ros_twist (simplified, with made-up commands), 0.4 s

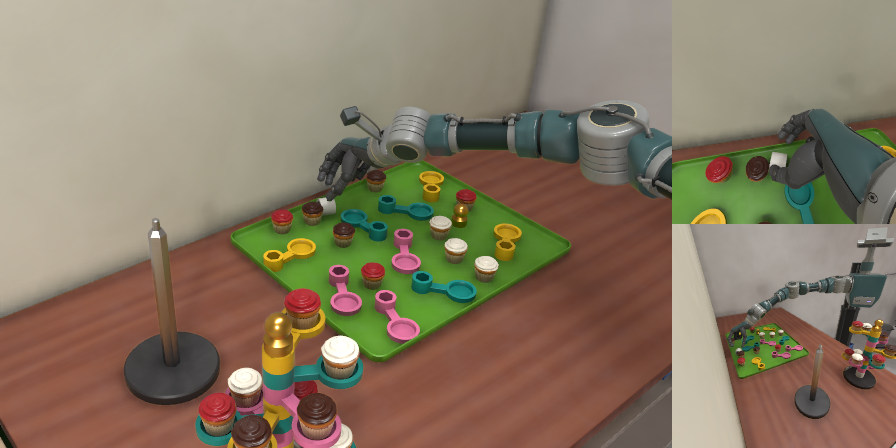R 592 -727 66, 52 6 -86, 16 -99 3, 42, tips 15 18 124, 24 75 125, 6 75 125, -10 40 66, -22 39 59. Base. Camera 605 466 778, -2 -83 -56, -100 0 4

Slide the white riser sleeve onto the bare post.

twist: {linear: {x: -0.009, y: 0.003, z: -0.054}, angular: {x: -0.07, y: 0.11, z: 0.32}}
gripper: {position: 0.042}
thumb: {thumb_x: 0.000, thumb_y: 0.000, thumb_z: 0.000}
index: {index_x: 0.000, index_y: 0.000, index_z: 0.000}
middle: {middle_x: 0.000, middle_y: 0.000, middle_z: 0.000}
ring: {ring_x: 0.000, ring_y: 0.000, ring_z: 0.000}
little: {little_x: 0.000, little_y: 0.000, little_z: 0.000}
cmd_vel: {linear: {x: -0.001, y: 0.000}, angular: {z: -0.001}}
